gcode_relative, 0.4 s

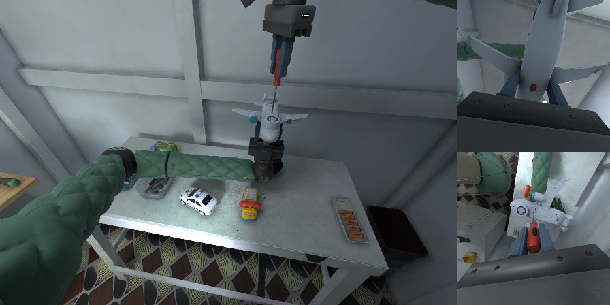R 627 -27 555, 1 0 -100, 87 49 1, 22. L 650 -28 397, 0 0 100, 0 100 0, 51. Base. Head 9 39. Camera 149 13 683, 76 13 -64, 16 -99 0

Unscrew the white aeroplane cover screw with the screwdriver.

T1 G91 G1 X-1.9 Y0.0 Z-7.0 A-0.3 B-0.5 C0.0 S0.3
T2 G91 G1 X0.0 Y0.0 Z0.0 A0.0 B0.0 C0.0 S41.3
